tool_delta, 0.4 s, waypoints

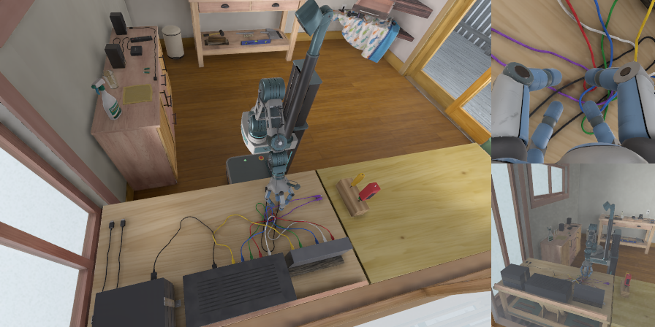R 236 1018 476, 16 89 -42, -98 10 -16, 48, tips 0 -34 158, 34 0 157, 0 33 158, -34 0 158. Base. Camera 1083, 5 82 57, 100 -7 0

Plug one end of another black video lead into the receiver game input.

R415510476505456430500i500500500m500500500r500500500 B500500500
